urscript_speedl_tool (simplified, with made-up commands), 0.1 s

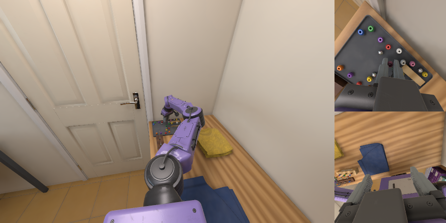R 299 139 -11, 0 100 0, 10 0 -99, 94. L -13 585 763, -15 98 16, 74 0 67, 14. Base. Head 84 33. Camera 635, 0 55 84, 100 0 0

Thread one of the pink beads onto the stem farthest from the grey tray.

right: speedl(in_tool([0.000, 0.000, 0.000, 0.00, 0.00, 0.00]), a=5)
right: rq_move(0)
left: speedl(in_tool([-0.058, -0.076, -0.078, -0.17, 0.00, 0.68]), a=5)
left: rq_move(228)
set_base([0.000, 0.000, 0.00])
set_head([0.00, 0.00])
